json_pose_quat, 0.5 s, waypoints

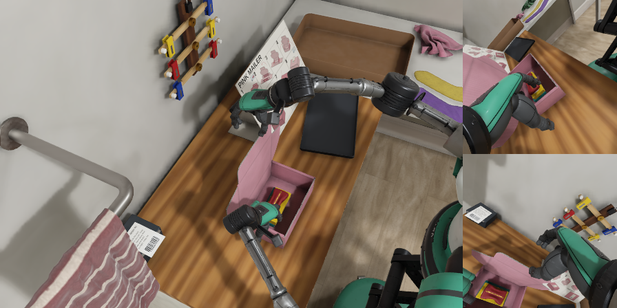R 622 -37 394, 8 1 -100, 100 2 8, 53, tips 15 12 125, 24 80 126, 6 81 125, -10 40 66, -21 39 60. L 502 83 121, -2 1 -100, 15 99 1, 93, tips 15 5 124, 23 -102 125, 7 -103 125, -10 -40 66, -21 -39 60. Base. Camera 290 599 1195, 32 -53 -79, -87 -48 -4
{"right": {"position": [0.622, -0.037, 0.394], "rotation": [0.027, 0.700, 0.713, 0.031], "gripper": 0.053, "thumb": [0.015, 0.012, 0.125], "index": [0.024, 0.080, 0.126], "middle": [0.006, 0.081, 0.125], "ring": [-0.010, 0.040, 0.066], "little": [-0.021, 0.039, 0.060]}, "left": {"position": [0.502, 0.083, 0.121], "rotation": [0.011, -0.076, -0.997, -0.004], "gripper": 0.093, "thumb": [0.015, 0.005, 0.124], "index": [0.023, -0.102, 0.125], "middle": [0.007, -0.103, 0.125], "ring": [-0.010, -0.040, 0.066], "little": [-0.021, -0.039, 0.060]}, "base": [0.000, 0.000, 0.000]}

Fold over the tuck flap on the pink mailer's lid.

{"right": {"position": [0.622, -0.038, 0.343], "rotation": [0.026, 0.700, 0.713, 0.031], "gripper": 0.040, "thumb": [0.015, 0.020, 0.124], "index": [0.024, 0.074, 0.125], "middle": [0.006, 0.075, 0.125], "ring": [-0.010, 0.040, 0.067]}, "left": {"position": [0.528, 0.060, 0.112], "rotation": [0.002, 0.003, -1.000, -0.007], "gripper": 0.048, "thumb": [0.015, -0.019, 0.124], "index": [0.023, -0.079, 0.126], "middle": [0.006, -0.079, 0.125], "ring": [-0.010, -0.041, 0.066]}}
